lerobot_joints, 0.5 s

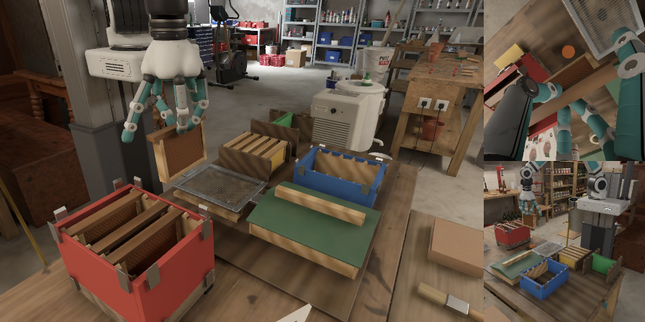R joints 38 26 105 1 49 -33, 476 -319 271, 1 1 -100, 100 -10 1, 17, tips 0 -19 146, 88 -29 145, 10 12 146, -10 13 146, -94 -30 144. Torso joints 806. Base. Camera 814 -729 467, -40 79 -47, 89 45 1
{"j1.pos": 37.9, "j2.pos": 25.6, "j3.pos": 104.6, "j4.pos": 1.0, "j5.pos": 49.4, "j6.pos": -33.1, "grip.pos": 11, "thumb_x.pos": 0.0, "thumb_y.pos": -18.6, "thumb_z.pos": 145.5, "index_x.pos": 88.4, "index_y.pos": -29.0, "index_z.pos": 145.2, "middle_x.pos": 9.6, "middle_y.pos": 12.5, "middle_z.pos": 146.4, "ring_x.pos": -9.7, "ring_y.pos": 12.6, "ring_z.pos": 146.0, "little_x.pos": -94.0, "little_y.pos": -30.4, "little_z.pos": 143.5, "t1.pos": 805.7, "forward.pos": 0.0, "left.pos": 0.0, "turn_left.pos": 0.0}

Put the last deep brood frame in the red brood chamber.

{"j1.pos": 47.9, "j2.pos": 35.3, "j3.pos": 88.9, "j4.pos": 1.2, "j5.pos": 55.0, "j6.pos": -43.1, "grip.pos": 2, "thumb_x.pos": 0.0, "thumb_y.pos": -8.5, "thumb_z.pos": 140.5, "index_x.pos": 88.5, "index_y.pos": -29.0, "index_z.pos": 145.1, "middle_x.pos": 9.6, "middle_y.pos": 3.5, "middle_z.pos": 142.4, "ring_x.pos": -9.5, "ring_y.pos": 5.5, "ring_z.pos": 142.9, "little_x.pos": -93.9, "little_y.pos": -30.3, "little_z.pos": 143.6, "t1.pos": 805.7, "forward.pos": -0.1, "left.pos": 0.2, "turn_left.pos": 0.0}
